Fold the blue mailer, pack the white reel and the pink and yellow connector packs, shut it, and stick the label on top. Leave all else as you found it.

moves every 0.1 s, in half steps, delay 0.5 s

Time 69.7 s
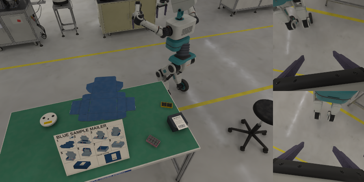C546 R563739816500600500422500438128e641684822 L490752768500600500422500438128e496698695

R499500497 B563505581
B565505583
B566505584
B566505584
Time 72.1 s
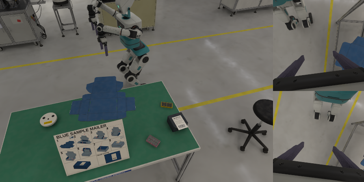C546 R372739703500600500552500414128e375684781 L410752625500600500552500414128e483698621

B527501535
B524501530
R499500502 B520500526
L499500502 B516500521
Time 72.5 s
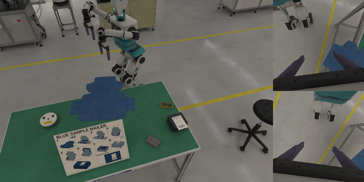C546 R366739677500600500565500424128e356684753 L416752605500600500565500424128e489698614

B512500515
B508500510
L498500499 B504500505
hold
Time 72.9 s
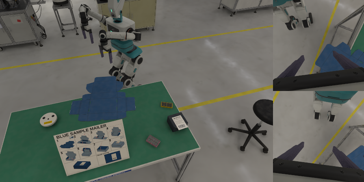C546 R364739660500600500572500431128e346684734 L421752594500600500572500431128e493698609

hold
hold
hold
B501500501
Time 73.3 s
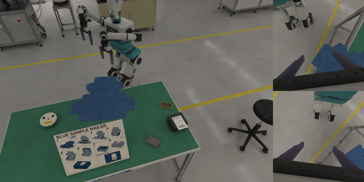C546 R363739653500600500575500434128e342684724 L423752589500600500575500434128e495698607

B506500507
B515500517
B525501528
R499502496 B534501539
L503502499 B543502548
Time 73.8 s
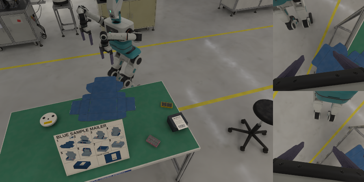C546 R364739653500600500575500434128e342684724 L423752589500600500575500434128e495698607

B550502557
B556503564
B561504570
R503500499 L503500499 B564505574
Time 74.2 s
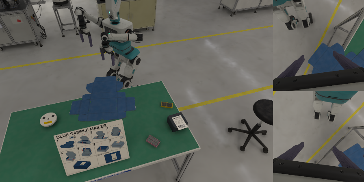C546 R363739642500600500579500439128e338684715 L427752582500600500579500439128e497698605

B566505577
B567505577
B567505576
B564504574
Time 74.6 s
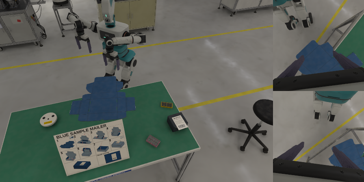C546 R366739610500600500589500454128e329684679 L439752563500600500589500454128e504698598

B560504570
B555503564
L500500500 B549503556
B542502548
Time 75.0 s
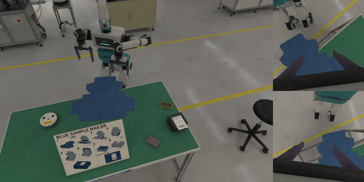C546 R379739570500600500597500476128e326684629 L461752541500600500597500476128e515698591

B534501538
B524500528
R497500501 L497498501 B514500517
R497498503 L496498501 B505500507
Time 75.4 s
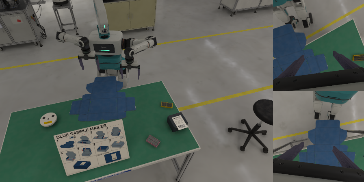C546 R397739538500600500600500497128e334684583 L484752527500600500600500497128e527698587

hold
hold
hold
hold
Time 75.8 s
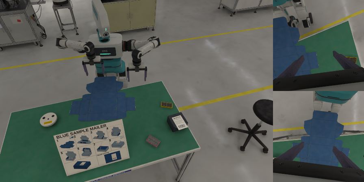C546 R409739523500600500600500507128e343684558 L497752521500600500600500508128e534698585

B501500501
B507500509
B515500518
B517500519
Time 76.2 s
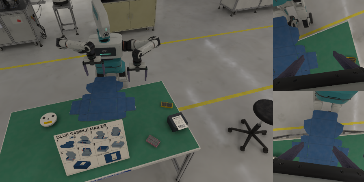C546 R410739523500600500600500508128e344684556 L497752521500600500600500508128e534698585

B510500510
hold
hold
hold
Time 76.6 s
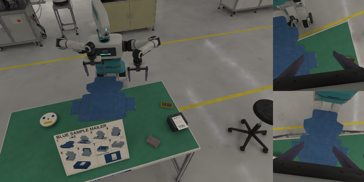C546 R412738521500600500600500510128e344684555 L499752521500600500600500510128e535698585

hold
hold
R499500502500502500491 L498500499500498500496
R492502504507508498500 L496506494503492503500
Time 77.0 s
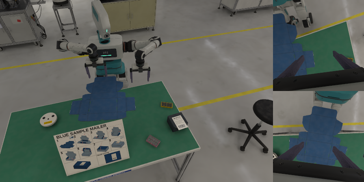C546 R415739517500600500599500512128e348684547 L502752519500600500599500512128e537698585

R486506506512514495477 L494512487506484506490
R479510508517520493500 L490518480508476509500
R477510514522524490479 L484520478508470513493
R475510513524528491500 L483520476508468513500
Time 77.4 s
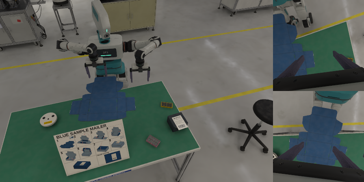C546 R415739517500600500599500512128e347684548 L502752519500600500599500513128e536698585

R475510513526528491487 L483522476510470514494
R475510513526526491500 L485522476511470512500
R475510513524528491489 L485522474509468511493
R475510513524528491500 L483520474508468513500
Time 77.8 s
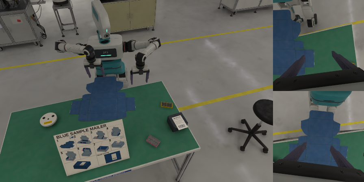C546 R412740519505599510600495500095e344686547 L500755516494600504596505527111e535699582

R477508514523526493493e460518506 L483520474510468514494
R477510514525526493500e464518507 L485520474510468514500
R476510515525528493494 L485520474508470513494
R476512515525528493500 L483520474509470511500e490512486
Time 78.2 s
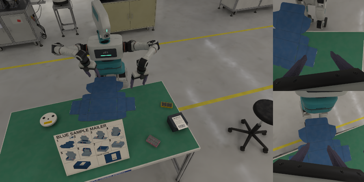C546 R406742522515595526597490477068e336691546 L497760511483598510586510549098e532702576

R479512514527526494497 L481520473509468511493
R479512514527526496500 L483520474510468514500
R479512514527526496500 L486522472510468514494
R478512516527526496500 L486520472509468511500
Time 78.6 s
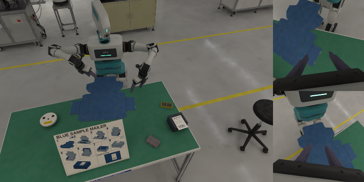C546 R401744525528588539589491456053e327696547 L493764505470595511570514570086e530706571

R479514514527526496500 L484520472509468511493
R481512515527526496500 L484520472510470514500
R481514515527524496500 L484520470510468514494
R479514514527524496500 L484520470508468513500
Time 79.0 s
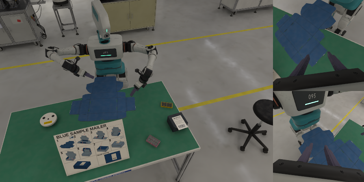C546 R396747528540578548578498437050e318702549 L489769499458590510550513586073e527709567

R479514514528526498500e466520527 L484520472508468513494
R481514515528524498500e467518529 L486520472508468513500
R481514515527524496500 L486518470509470511496
R479516514528524497500 L490516474509474511500
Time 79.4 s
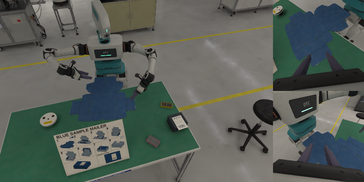C546 R391750532553566553564511424050e309708553 L486773493448585506527510596060e526714564

R479516514528524498500 L490512480506480508500
R481516513528524498500 L495508490503488505500
R481516515530524499500
R481516513530524497500
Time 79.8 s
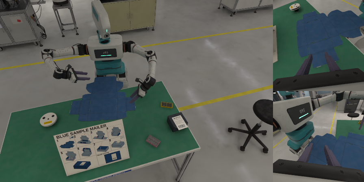C546 R387753535565553555549526417050e301713559 L483778487439580498502504600050e526719563

R481518513528522497500
R479518512528522498500
R479520514530522499500
R479520514530522497500
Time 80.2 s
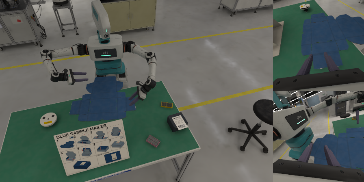C546 R383757538576541551533544416050e294719566 L481780483436576494490500599050e526722562

R479520512528522497500
R477524514528522498500
R475524513530522499500
R475526513530522497500
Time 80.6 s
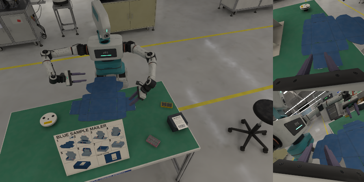C546 R378761541585528545520561423050e288725575 L481780483436576493490500599050e526722562

R472526514528522497500
R472528516528522497500
R470530516530522497500
R470534514530522497500e494502540
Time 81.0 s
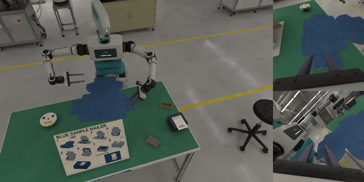C546 R373765544592518535509577437050e284731585 L481780483436576493490500599050e526722562

R473538512530522497500e496496532
R477542512528522497500e498496527 L500500500
R482548511529522495500e498496512
R491562508531520495500e499494489
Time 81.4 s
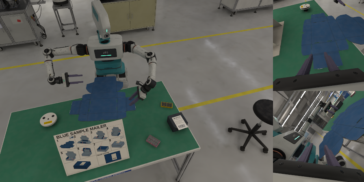C546 R367771547597509521502589455050e281735597 L481780483436576493490500599050e526722562

R501572504530520497500e499498470
R506566502524518497500e502504469
R506554502519514500500e502508473
R504532499510508501500
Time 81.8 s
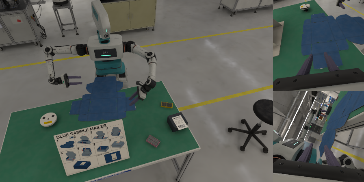C546 R362780550600502506499597476050e281735605 L481780483436576493490500599050e526722562

R502510501
hold
hold
R520500498
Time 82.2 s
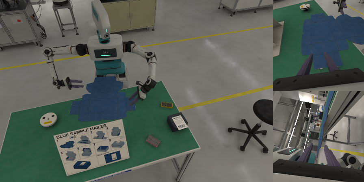C546 R361794551600499491500600497050e281734600 L481780483436576493490500599050e526722562

R542500494500500500497
R561500494
R571500493
R578500493
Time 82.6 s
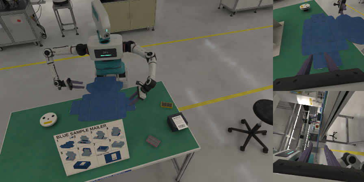C546 R362797551599500489500600500050e281735599 L481780483436576493490500599050e526722562

R576500493502500501487
R566500492
R554500494500500500492
R541500496
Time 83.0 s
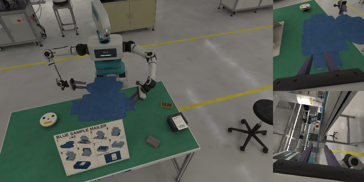C546 R372797550599500489500600500050e282736595 L481780483436576493490500599050e526722562

R528500497
R515500499
R504500499
hold
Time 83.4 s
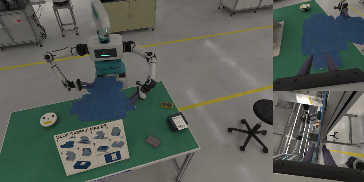C546 R388797548599500489500600500026e284739587 L481780483436576493490500599050e526722562

R498500499500500500474
R500500500
hold
hold
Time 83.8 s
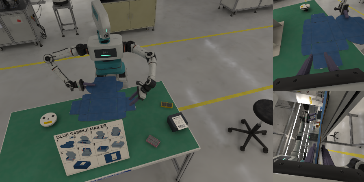C546 R393797548599500490500600500026e285741583 L481780483436576493490500599050e526722562

hold
hold
hold
hold
hold
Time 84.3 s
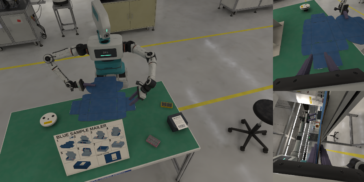C546 R393797547599500490500600500003e285741583 L481780483436576493490500599050e526722562

hold
R520502502 L485520501
R541502503502498501500 L470540501500498500500
R551502504502494501500 L464548501500496500500
R547502503 L468544502500496500500e500504500
R530502503 L480532502e498500499
L494518500e499506497
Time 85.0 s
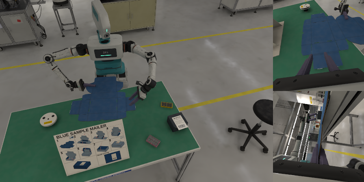C546 R393797547599500489500600499002e285741583 L481780483436576493490500599050e526722562

R502500501502498501500 L500518500
R500500500 L500522500
L500524500
L500522500
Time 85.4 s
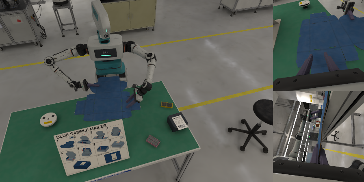C546 R403797548600499491501600499002e288744577 L473790484436577492488500599050e526724562

L500526500
L500530500
L500532500
hold
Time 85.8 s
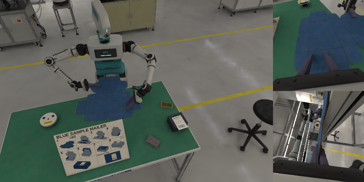C546 R404797548600500491500600499002e288745577 L473794484436576492488500599050e526726562

hold
R500486500510498501500
R501468498520498502500
R500452494528498503500
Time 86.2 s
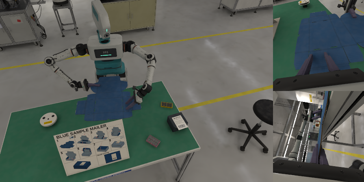C546 R404797548600500491500600499002e288744577 L473794484435575492488500599050e526727562

R501440490533498502500
R503436484535500501500
R503436478535500501500
R503438472536500499500
R505438466537500497500
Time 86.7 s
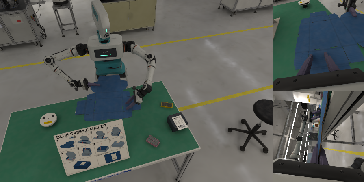C546 R404794548600502491499600507002e287742579 L473794484435575492488500599050e526728562

R506442460535500496500
R508444456534500498500
R509448452534500498500
R510452449534502498500
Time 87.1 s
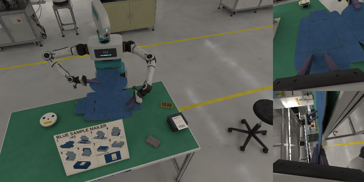C546 R404781545599509493493594533002e284736586 L473794483435575491487500599050e526728562

R511458445534502498500
R511462439534502498500
R513468435532502500500
R513472433532502500500
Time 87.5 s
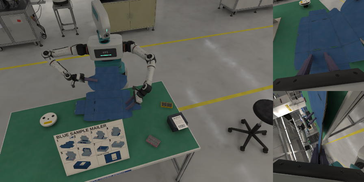C546 R405769538599514496491581558003e284733585 L473794483435575491487500599050e526728562

R514480431534502500500 L501532504
R516484432532504500500e537472445
R516492432531504502500e538476447
R515496433531504502500e539484450
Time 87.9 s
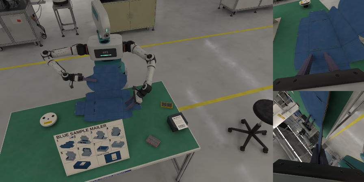C546 R406760528598518500489561578003e287729577 L473794483435575491486500599050e526728562

R515502433531504502500
R516506436532504504500
R516510438532504504500
R516516438530504503500
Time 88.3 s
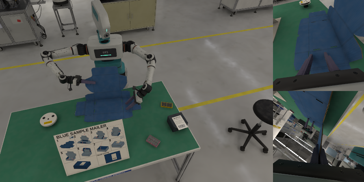C546 R407755516598519506487537592003e293722566 L473794483435575491486501599050e526728562

R516522438530504503500
R515526440532504504500
R513532441532504504500e551530460
R512538443532504504500
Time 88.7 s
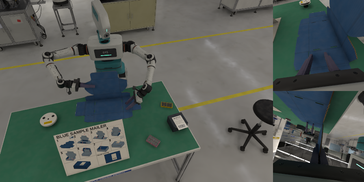C546 R408754504597520511486511598003e303719555 L473794483435575491486501599050e526728562

R511542447532504504500
R510546451532504504500
R509546459527504502500
R508542469520504502500
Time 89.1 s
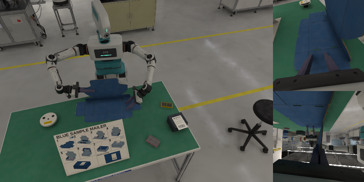C546 R410755492596520517486484598003e314719545 L473794483435575491486501599050e526728562

R505534483
R504528493503504499500
R503524497
R503522499497504497500
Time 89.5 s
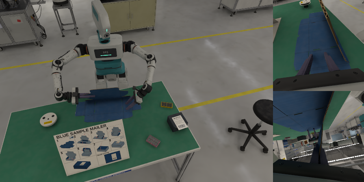C546 R412760482596519522487458590002e329727536 L473794483435575491486501599050e526728562

R501512511488504498500
R498500525478504495500
R497488541470502495500
R496482553464502495500
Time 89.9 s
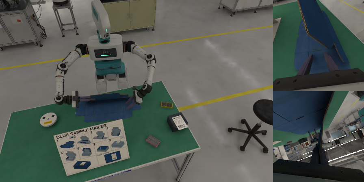C546 R412762478595518524489449585003e336732533 L473794483435575491487500599050e526728562

R496482560460502494500
R496486564460502494500
R494496565460500494500e429488557
R494506565462500494500e439498554
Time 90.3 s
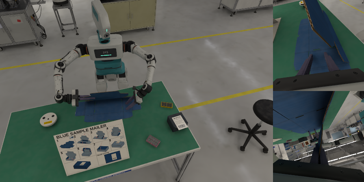C546 R412761481596519522489455589003e330728536 L473794483435575491487500599050e526728561

R493518554468502496500e449508547
R495528542476502496500 L501528504502502494490
R497530522488500498500 L504512506
L509492505501502496480
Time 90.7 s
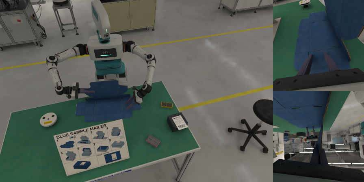C546 R410755494597520516488482598003e312720547 L473794483435575491487500599050e526728561

R499528496502502501500 L511472504
L511454506500500500474
L520460536
R501528496 L528470570501500504491
